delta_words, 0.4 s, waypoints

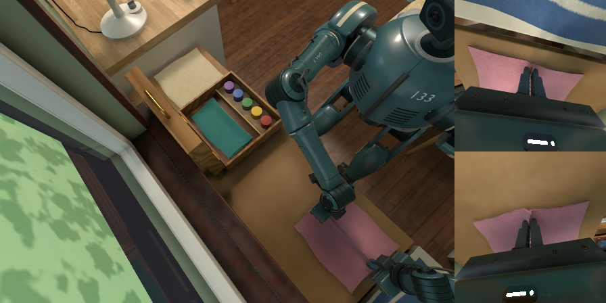R 244 813 72, 9 99 -10, 76 0 65, 5. L 369 813 -89, -9 99 11, -77 0 -63, 5. Base. Camera 829, -10 93 34, 99 10 0

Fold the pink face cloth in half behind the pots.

R up 9 tipaway 0 close 1 L right 1 up 9 tipaway 0 close 1 B500500500
